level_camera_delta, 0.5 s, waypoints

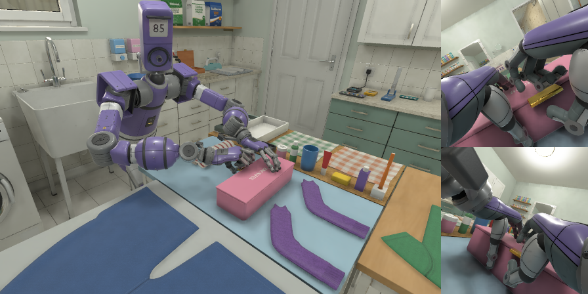R 111 475 790, 69 72 11, 72 -67 -16, 23, tips 16 20 106, 17 74 108, 6 43 74, -10 40 66. L 165 487 786, 26 85 -47, -60 52 61, 96, tips 15 12 123, 21 -106 124, 4 -108 124, -13 -108 121. Base. Camera 542, 1 45 89, 100 -3 0

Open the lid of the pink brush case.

R504501498500500500501t500499500i500501500m500500500r500500500 L501518500501500501496t500501500i500500500m499504502r500502500 B500500500
